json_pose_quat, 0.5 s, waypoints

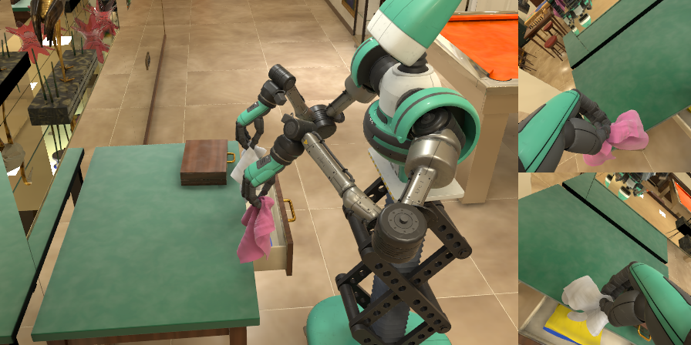R 427 -110 1042, -9 7 -99, 100 0 -9, 0, tips 13 50 120, 18 59 126, 3 56 125, -12 51 121, -28 53 109. L 425 151 1041, -9 -7 -99, -100 1 9, 0, tips 15 -50 119, 18 -61 126, 4 -58 123, -13 -54 121, -28 -57 110. Base. Camera 531 1254 1806, -8 -84 -53, -100 9 0
{"right": {"position": [0.427, -0.110, 1.042], "rotation": [0.056, -0.706, -0.706, 0.006], "gripper": 0.000, "thumb": [0.013, 0.050, 0.120], "index": [0.018, 0.059, 0.126], "middle": [0.003, 0.056, 0.125], "ring": [-0.012, 0.051, 0.121], "little": [-0.028, 0.053, 0.109]}, "left": {"position": [0.425, 0.151, 1.041], "rotation": [0.057, 0.702, -0.710, -0.006], "gripper": 0.000, "thumb": [0.015, -0.050, 0.119], "index": [0.018, -0.061, 0.126], "middle": [0.004, -0.058, 0.123], "ring": [-0.013, -0.054, 0.121], "little": [-0.028, -0.057, 0.110]}, "base": [0.000, 0.000, 0.000]}

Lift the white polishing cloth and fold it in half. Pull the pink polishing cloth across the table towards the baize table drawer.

{"right": {"position": [0.426, -0.111, 1.043], "rotation": [0.056, -0.706, -0.706, 0.005], "thumb": [0.020, 0.071, 0.107], "index": [0.020, 0.036, 0.116], "middle": [0.005, 0.047, 0.121], "ring": [-0.012, 0.052, 0.121]}, "left": {"position": [0.424, 0.150, 1.042], "rotation": [0.056, 0.702, -0.710, -0.006], "thumb": [0.020, -0.070, 0.108], "index": [0.019, -0.038, 0.117], "middle": [0.005, -0.052, 0.121]}}
